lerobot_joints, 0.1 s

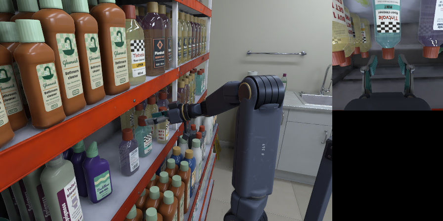R joints -19 -1 -36 121 88 55 -115, 549 59 164, 70 65 -30, -68 73 0, 56. Camera -148 348 474, 84 -42 -34, -45 -89 -1
{"j1.pos": -18.8, "j2.pos": -1.2, "j3.pos": -35.8, "j4.pos": 121.3, "j5.pos": 88.1, "j6.pos": 55.2, "j7.pos": -115.2, "grip.pos": 58}

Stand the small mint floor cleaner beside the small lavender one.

{"j1.pos": -16.7, "j2.pos": -5.7, "j3.pos": -37.5, "j4.pos": 122.7, "j5.pos": 82.3, "j6.pos": 57.3, "j7.pos": -112.5, "grip.pos": 58}
